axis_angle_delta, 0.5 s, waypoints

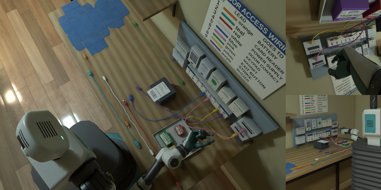R 531 -384 154, 72 -57 41, 70 52 -49, 10, tips 15 29 125, 16 64 125, 6 43 74, -10 41 66, -21 39 59. Base. Camera 203 -315 1216, 22 29 -93, 72 -69 -5

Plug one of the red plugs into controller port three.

position: -12.7 -1.4 0.3; rotation: -0.37 0.25 -0.90 34.6; gripper: 1.1; thumb: 0.0 0.0 0.0; index: 0.0 0.0 0.0; middle: 0.0 0.0 0.0; ring: 0.0 0.0 0.0; little: 0.0 0.0 0.0
